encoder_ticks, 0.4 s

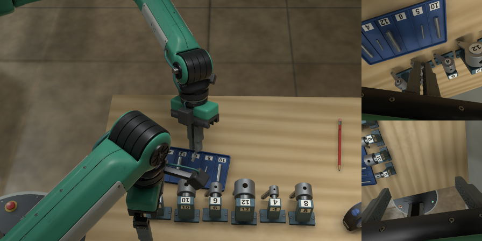R joints 105 39 -92 95 -78 97 -124, 607 -194 321, 0 0 -100, 0 -100 0, 110. L joints 87 36 -99 91 -81 59 -68, 644 101 118, 6 -39 -92, 86 -45 24, 6. Torso joints 641. Camera 761 -628 1137, -13 61 -78, 99 14 -5
3245,2495,1003,3128,1164,3148,639,110,3039,2459,923,3086,1123,2719,1270,6,641

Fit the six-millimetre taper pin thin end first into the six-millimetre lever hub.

3245,2496,1003,3129,1164,3148,639,110,3106,2397,885,3102,1020,2774,1269,0,641
